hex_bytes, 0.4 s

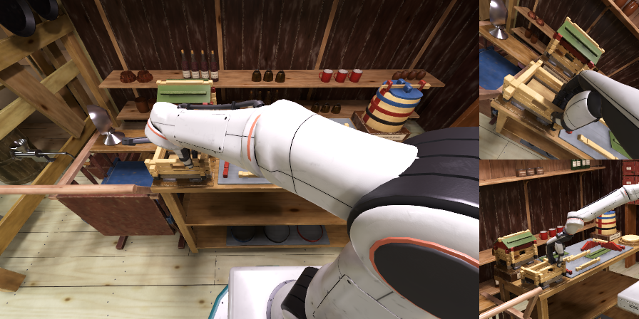R -170 513 463, 0 100 1, -4 -1 100, 13, tips 22 50 176, 33 84 178, 9 83 178, -15 61 79, -31 60 72. Base. Camera 634, 0 74 67, 100 0 0

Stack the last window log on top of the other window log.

7FF8057FB8027E081CE1D7FC6FB85080F88C824806898835800800800800800800800800800
